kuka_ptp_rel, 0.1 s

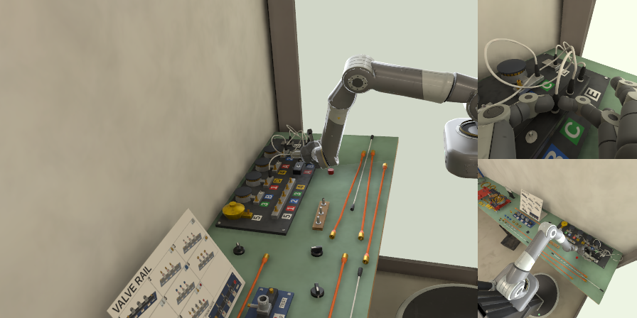R joints -5 70 -16 97 77 -59 100, 708 -296 59, 51 -79 -33, -84 -54 2, 4, tips 0 -17 157, 30 94 176, 0 10 160, -30 94 176. Torso joints 879. Base. Camera 273 1548 1019, 33 -82 -46, -94 -32 -12

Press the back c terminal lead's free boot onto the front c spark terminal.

PTP_REL {A1 0.09, A2 0.59, A3 0.05, A4 -0.54, A5 0.06, A6 0.00, A7 0.04}
GRIP(0.0)
